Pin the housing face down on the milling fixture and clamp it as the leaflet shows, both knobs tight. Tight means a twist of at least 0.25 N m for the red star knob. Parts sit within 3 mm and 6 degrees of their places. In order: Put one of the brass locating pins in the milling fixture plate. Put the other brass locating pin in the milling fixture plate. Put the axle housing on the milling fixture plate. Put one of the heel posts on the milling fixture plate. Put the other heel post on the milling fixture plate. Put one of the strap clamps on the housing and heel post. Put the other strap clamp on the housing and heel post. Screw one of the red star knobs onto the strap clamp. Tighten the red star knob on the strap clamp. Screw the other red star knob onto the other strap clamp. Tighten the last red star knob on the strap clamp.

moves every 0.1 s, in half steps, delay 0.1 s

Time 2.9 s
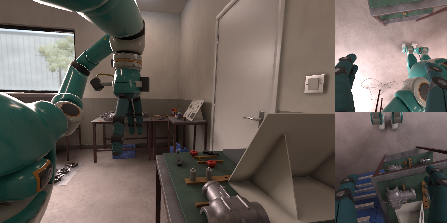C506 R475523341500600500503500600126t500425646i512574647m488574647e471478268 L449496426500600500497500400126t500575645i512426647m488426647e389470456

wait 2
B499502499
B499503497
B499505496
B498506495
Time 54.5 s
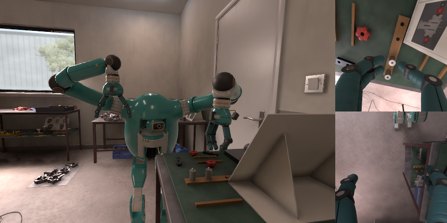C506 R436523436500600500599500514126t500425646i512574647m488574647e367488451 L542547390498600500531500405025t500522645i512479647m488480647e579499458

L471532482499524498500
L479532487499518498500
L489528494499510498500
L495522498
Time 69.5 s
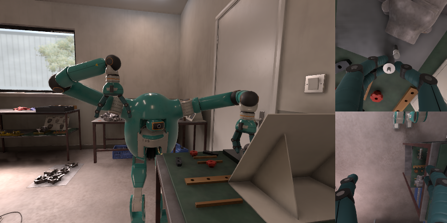C506 R436523436500600500599500514126t500425646i512574647m488574647e367487451 L584561424498600502547502412012t500514645i512486646m488483646e608502495

L500508500
hold
L500500500
hold
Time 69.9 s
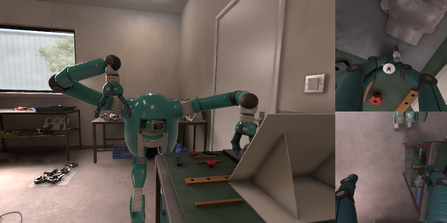C506 R436523436500600500599500514126t500425646i512574647m488574647e367487451 L584563424498600501547502412012t500514645i512486646m488483646e608502495

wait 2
L500502500
hold
L502502499
hold
Lt500492497m500510496
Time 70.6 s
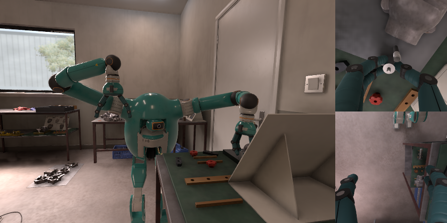C506 R436523436500600500599500514126t500425646i512574647m488574647e367487451 L584563424498600501547502412012t500514645i512486646m488483646e608502495

hold
Lt500496499i500503499m500505499
Lt500499500i500500501m500500501
Lt500501500i500498500m500498500
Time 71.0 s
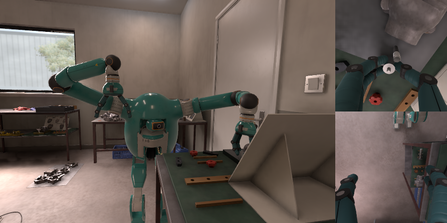C506 R436523436500600500599500514126t500425646i512574647m488574647e367487451 L584563424498600501547502412012t500514645i512486646m488483646e608502495

Lt500503500i500497500m500497500
L496490500500498500500t500504499i500496499m500497499
L489468500500496500500t500509500i500491500m500492500
L468450500500488500500t500509500m500493500
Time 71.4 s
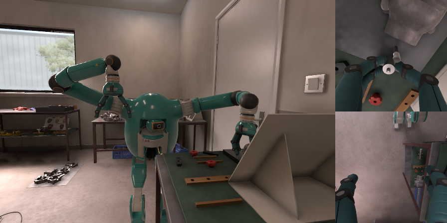C506 R436523436500600500599500514126t500425646i512574647m488574647e367487451 L584563424498600501547502412018t500517645i512483646m488480646e608502495

L438448502502474499500m500497500
L415462503502464499500i500497500e484484472
L401478502502460499500m500501500e479482463
L399492502502458499500e476488458
